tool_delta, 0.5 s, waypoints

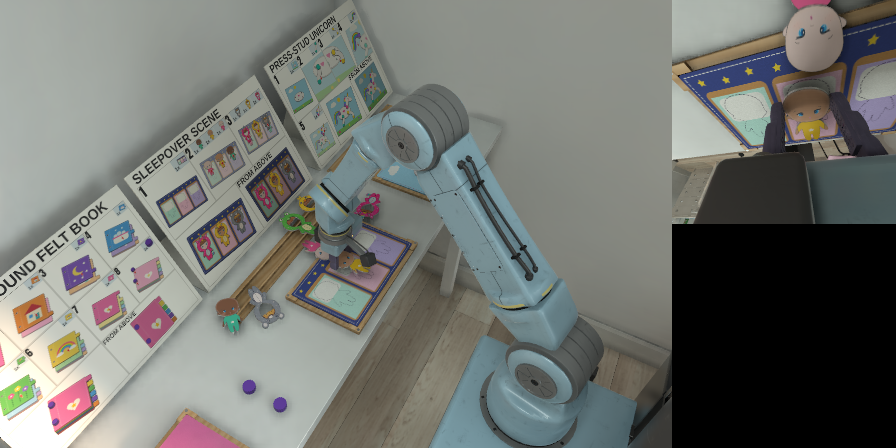R -10 947 791, 0 100 0, 53 0 85, 46. Camera 1751, -1 72 69, 100 1 0

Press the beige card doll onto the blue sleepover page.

R496502507500500500494
